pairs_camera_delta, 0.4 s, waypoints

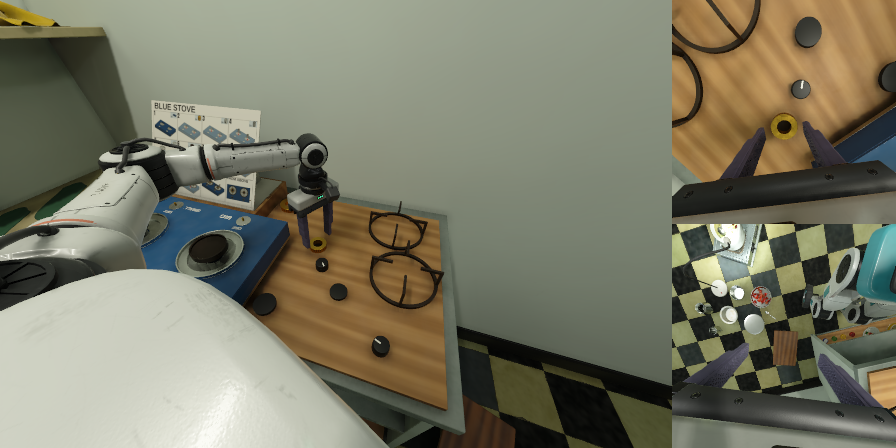R 388 373 41, 0 75 66, -76 -43 48, 128. L -55 36 656, 0 75 66, -73 45 -51, 69. Base. Head 40 41. Camera 518, 0 -75 -66

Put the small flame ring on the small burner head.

R: position x=+0 y=+0 z=+0 | L: position x=+0 y=+19 z=+14 rotation rx=-0.1 ry=+0.0 rz=+0.0 grip=-1 | base forward=+0 left=+0 turn_left=+0.0
